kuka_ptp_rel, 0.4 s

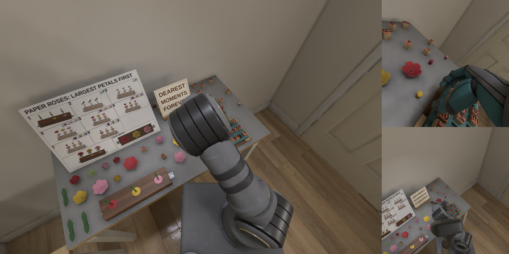R joints -58 40 -41 120 -39 17 122, 477 55 67, 13 8 -99, 58 -82 1, 32, tips 13 17 104, 21 61 106, 6 61 106. Torso joints 579. Base. Head 1 57. Camera 9 160 738, 54 1 -84, 1 -100 0

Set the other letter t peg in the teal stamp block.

PTP_REL {A1 21.54, A2 8.07, A3 15.70, A4 -23.54, A5 2.01, A6 3.68, A7 -21.87}
GRIP(31.8)
